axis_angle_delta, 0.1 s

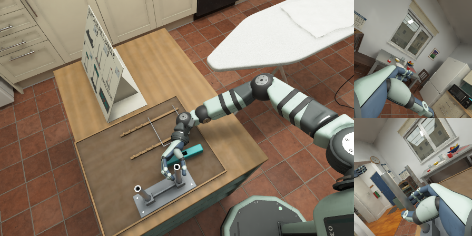R 502 -181 125, -41 91 -3, 91 41 4, 26, tips 12 20 105, 18 59 106, 4 58 106, -10 59 102. L 466 186 422, 58 -82 -4, -82 -58 0, 81, tips 13 10 103, 18 -89 104, 3 -89 105, -11 -90 102. Base. Camera 463 -14 794, 7 -49 -87, -100 -6 -5

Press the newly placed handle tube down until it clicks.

right position: 0.0 0.0 0.4; rotation: -0.74 -0.67 0.00 3.2; gripper: 3.7; thumb: 0.0 -0.7 0.0; index: 0.0 0.7 0.0; middle: 0.0 0.7 0.0; ring: 0.0 0.7 0.0
left position: 0.0 0.0 0.0; rotation: -0.09 -1.00 -0.01 0.1
base: 0.0 0.0 0.0
